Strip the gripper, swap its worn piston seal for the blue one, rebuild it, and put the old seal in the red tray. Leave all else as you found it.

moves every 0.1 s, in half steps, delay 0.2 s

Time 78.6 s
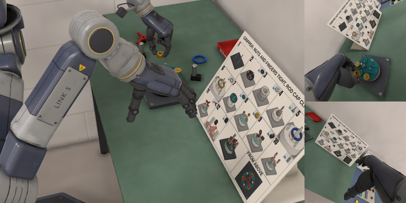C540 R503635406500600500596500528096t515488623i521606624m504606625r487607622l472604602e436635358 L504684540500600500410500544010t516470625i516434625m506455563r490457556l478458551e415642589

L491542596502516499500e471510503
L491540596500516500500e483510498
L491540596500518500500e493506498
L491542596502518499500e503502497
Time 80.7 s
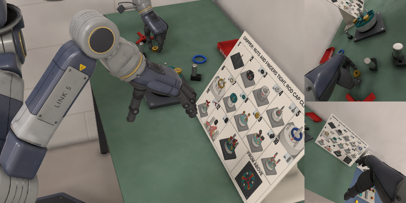C540 R503634406500600500596500528096t515488623i521606624m504606625r487607622l472604602e436635358 L500712591500600500427500569017t515474625i516430625m506455563r490457556l478458551e412647587

Lm500501505r500500504l501502503
Lm500501504r500500502l501501503
Lr500500502
Lr500500502l500500502
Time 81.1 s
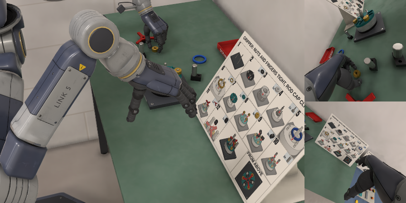C540 R503634406500600500596500528096t515488623i521606624m504606625r487607622l472604602e436635358 L500712591500600500427500569021t515478625i516428625m506456571r490459562l479460556e412647587

Lr500500502
L498496501r500501501l500500501
L497480500r500501501
L499464496500502500500e495484512
L505458478500510500500e503480510
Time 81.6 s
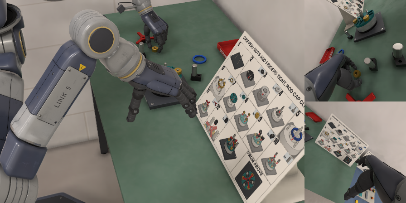C540 R503634406500600500596500528096t515488623i521606624m504606625r487607622l472604602e436635358 L500712591500600500427500569021t515478625i516428625m506457574r490459566l479461559e412647587

L513460453500518500500e515484503
L520466429500526500500e530488496
L524472416500530500500e539488491
L527472410500532500500e547486487
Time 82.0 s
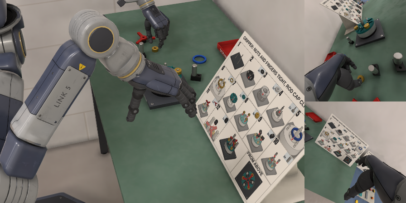C540 R503634406500600500596500528096t515488623i521606624m504606625r487607622l472604602e436635358 L501704586500600500432500574021t515478625i516428625m506457574r490460566l479461559e412643589

L526472409500534500500e553486482
L524472410500534500500e555484478
L526472412499534498500e558482473
L526474412499532498500e563482469
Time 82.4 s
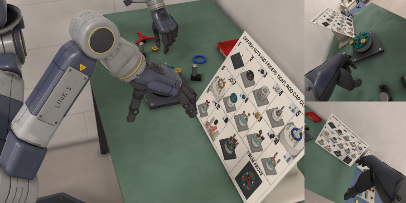C540 R503635406500600500596500528096t515488623i521606624m504606625r487607622l472604602e436635358 L507698567500600501452499588021t515478625i516428625m506457574r490460566l479461559e422641587

L526474412498532501500
L524482416500532500500
L522488420500532500500
L518494434500526500500
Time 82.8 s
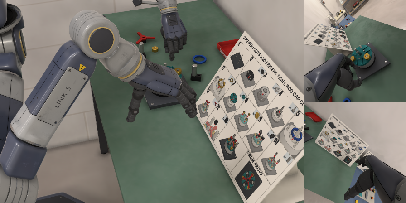C540 R503635406500600500596500528096t515488623i521606624m504606625r487607622l472604602e436635358 L514692548500600500476500597021t515478625i516428625m506457574r490460566l479461559e435636580

L514498447500520500500
L507500471499512498500
L501498489
hold
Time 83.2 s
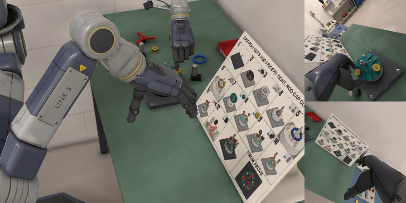C540 R503635406500600500596500528096t515488623i521606624m504606625r487607622l472604602e436635358 L518691533500600500496500600021t515478625i516428625m506457574r490460566l479461559e446634570

L496500501500500500500
hold
hold
hold
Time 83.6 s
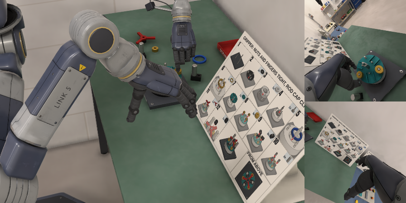C540 R503634406500600500596500528096t515488623i521606624m504606625r487607622l472604602e436635358 L519691531500600500498500600021t515478625i516428625m506457574r490460566l479461559e447634569

L497510500
L497520500
L496522501e503502495
L496516501
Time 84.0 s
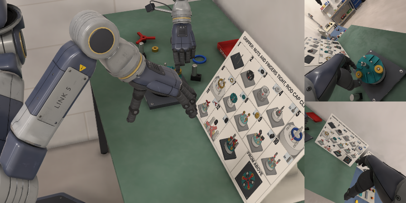C540 R503635406500600500596500528096t515488623i521606624m504606625r487607622l472604602e436635358 L519693531500600500498500600021t515478625i516428625m506457574r490460566l479461559e447635569

L497508503
hold
Li499500501
Lt499495500i499503501
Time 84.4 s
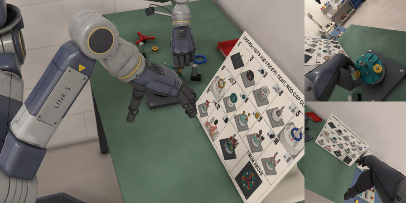C540 R503634406500600500596500528096t515488623i521606624m504606625r487607622l472604602e436635358 L519695531500600499498501600021t515478625i516429625m506456574r490460566l479461559e447635568

Lt500494500i500504501
Li500506500
Lt500494500i500508500
Lt500500499i500508499
Lt500499499i500503499
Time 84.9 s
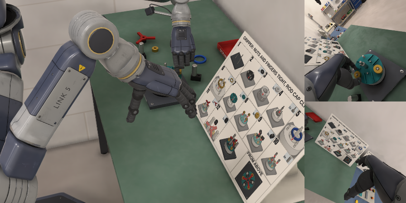C540 R503635406500600500596500528096t515488623i521606624m504606625r487607622l472604602e436635358 L519695530500600499498501600015t515474625i515431626m506456574r490460566l479461560e447635568

Lt500493498i501509497m500500499r500500499l500499499
Lt501485496i502515495m500500497r500500497l501500498
Lt502481495i503519494l501500497
Lm500500497r500500497l501500497
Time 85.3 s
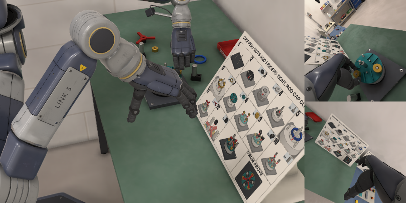C540 R503635406500600500596500528096t515488623i521606624m504606625r487607622l472604602e436635358 L519696531500600500498500600011t515472624i515435626m506456574r490460566l479461559e447635568

Li503519494m500500497r500500497
Lm500500497r500500497l500500497
Lm500500497r500500497l500500498
L498498501500496500500m500500497r500500497l500499498
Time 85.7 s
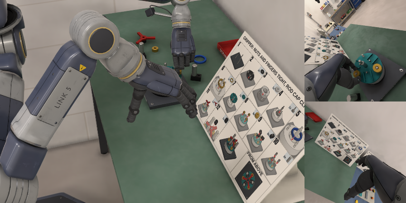C540 R503635406500600500596500528096t515488623i521606624m504606625r487607622l472604602e436635358 L519696531500600500498500600009t515470624i515436626m506456570r490460562l479461556e447635568

L498498501500478500500
L497498503500458500500m500500497r500499497l500499498
L497498503500448500500
L497498503500448500500e458514534
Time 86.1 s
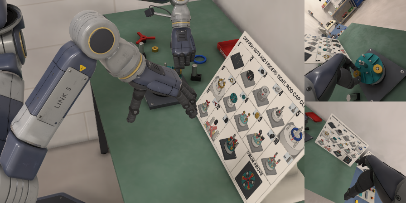C540 R503635406500600500596500528096t515488623i521606624m504606625r487607622l472604602e436635358 L519696531500600500491500600009t515471624i515437626m507456567r490460559l479460553e445636570

L497498503500448500500m500499498r499499499l500499499
L497498503499450498500
L497498503499470498500
L497498503500490500500r500498499l500499499
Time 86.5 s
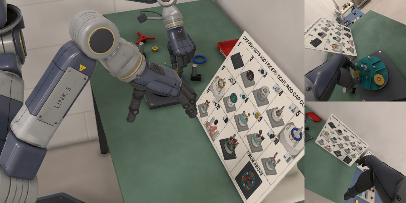C540 R503635406500600500596500528096t515488623i521606624m504606625r487607622l472604602e436635358 L519696531499600500454500589009t515470624i515436626m507456564r490459557l479460552e436640577

hold
hold
Lt501487496i502515495
Lt501496499i501505499
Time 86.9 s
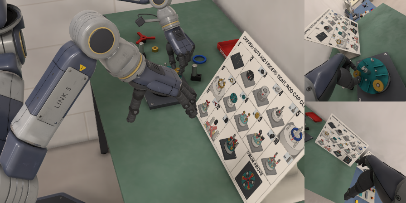C540 R503635406500600500596500528096t515488623i521606624m504606625r487607622l472604602e436635358 L519696531500600500442500582010t515470624i515436626m507455563r490457556l478458551e433641579

Lt500501500i500499500r500501500
Lt500502500i500498500
Lt500503500i500497500
Lt500505500i500497500
Lt500507500i500495499m500501505r500501502l500501501
Lt500508500i500497499m500502507r500502506l501502505
Lt500508501m500502508l500502504
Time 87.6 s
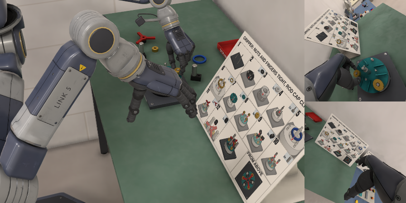C540 R503635406500600500596500528096t515488623i521606624m504606625r487607622l472604602e436635358 L519696531500600500442500582014t515472624i515431626m507455563r490458556l478458550e433641579

Lt501508501m500500506l501502506
L497500500t501514501i500496500m500499504r500500502
L502496493496500495500t502515501i500495501m500500502r500500502l501500504
L506490485491500492500t502516500i500496500m499500502r500500502l500500502
